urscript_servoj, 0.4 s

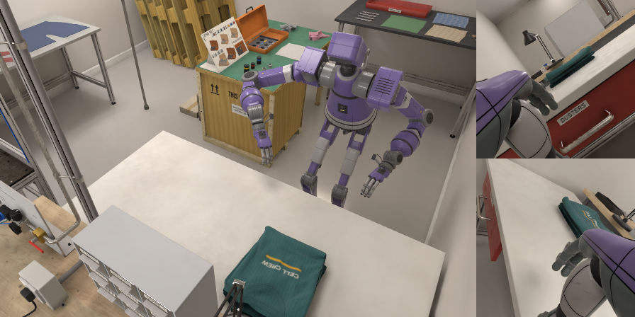R joints 78 65 -57 111 82 -48 -12, 507 -187 913, 9 11 -99, 64 75 14, 61, tips 14 9 124, 21 85 125, 4 85 125, -13 85 122. L joints -21 32 11 127 2 -6 28, 360 278 802, 58 -9 -81, -80 12 -59, 72, tips 15 -3 124, 21 -90 125, 4 -90 125, -13 -91 122. Torso joints 414. Base. Camera 1653 434 2067, -62 -42 -67, -55 83 -2
servoj([1.3561, 1.1294, -0.9926, 1.9341, 1.4353, -0.8314, -0.2046]) # right
rq_move(92) # right
set_thumb([0.014, 0.009, 0.124]) # right
set_index([0.021, 0.085, 0.125]) # right
set_middle([0.004, 0.085, 0.125]) # right
set_ring([-0.013, 0.085, 0.122]) # right
servoj([-0.3698, 0.5590, 0.1856, 2.2160, 0.0398, -0.1072, 0.4916]) # left
rq_move(64) # left
set_thumb([0.015, -0.003, 0.124]) # left
set_index([0.021, -0.090, 0.125]) # left
set_middle([0.004, -0.090, 0.125]) # left
set_ring([-0.013, -0.091, 0.122]) # left
set_torso([0.414])
set_base([0.000, 0.000, 0.0000])

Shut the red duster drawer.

halt
